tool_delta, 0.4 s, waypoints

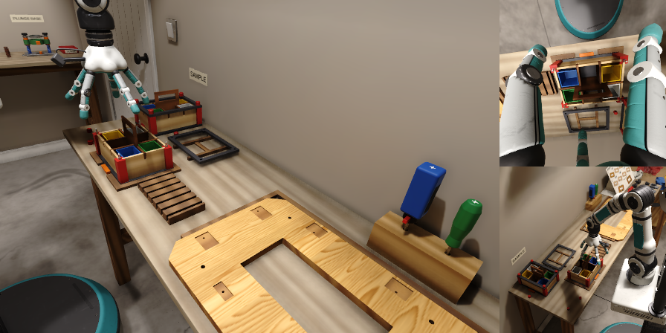R -355 277 767, 0 100 0, 36 0 93, 158, tips 0 -91 147, 109 -35 133, 52 72 147, -53 72 147, -112 -36 130. Base. Camera 484, 3 51 86, 100 -7 0

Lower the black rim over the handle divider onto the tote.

R492514500500500504480t500515500i504498496m492490500r508490500l499500499
